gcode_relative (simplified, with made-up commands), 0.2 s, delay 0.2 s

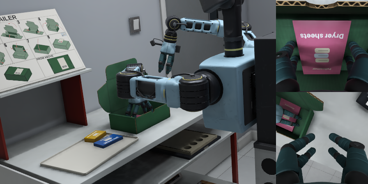R 525 -222 1052, 24 11 -97, 43 -90 0, 28, tips 19 -22 131, 19 22 131, -19 22 131, -19 -23 131. L 532 -18 868, 0 1 -100, 0 100 1, 111, tips 19 64 131, 19 -64 132, -19 -64 131, -19 64 131. Base. Camera -554 1180 1412, 65 -72 -25, -76 -65 -11

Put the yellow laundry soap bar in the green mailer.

T1 G91 G1 X0.0 Y0.0 Z0.0 A0.0 B0.0 C0.0 S29.0
T2 G91 G1 X-0.2 Y0.0 Z38.7 A0.0 B0.0 C0.0 S111.7
